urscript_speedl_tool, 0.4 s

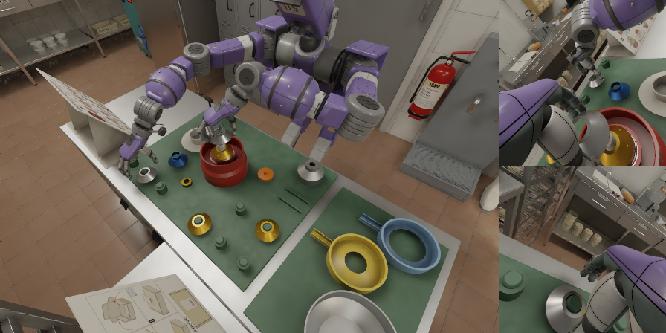R -413 658 554, 0 100 -1, -78 -1 -62, 87, tips 15 -4 124, 24 97 126, 6 97 125, -10 40 66. L -114 523 570, -1 100 -1, 97 1 23, 72, tips 15 -4 124, 24 -91 125, 6 -91 125, -10 -40 63. Base. Camera 1585, -3 77 64, 100 4 0

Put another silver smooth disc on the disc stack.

speedl(in_tool([-0.001, 0.000, 0.000, 0.00, 0.00, 0.00]), a=5) # right
rq_move(23) # right
set_thumb([0.000, 0.000, 0.000]) # right
set_index([0.000, 0.000, 0.000]) # right
set_middle([0.000, 0.000, 0.000]) # right
set_ring([0.000, 0.000, 0.000]) # right
speedl(in_tool([0.024, -0.001, 0.011, 0.00, 0.00, 0.00]), a=5) # left
rq_move(103) # left
set_thumb([0.000, 0.000, 0.000]) # left
set_index([0.000, 0.000, 0.000]) # left
set_middle([0.000, 0.000, 0.000]) # left
set_ring([0.000, 0.000, 0.000]) # left
set_base([0.000, 0.000, 0.000])
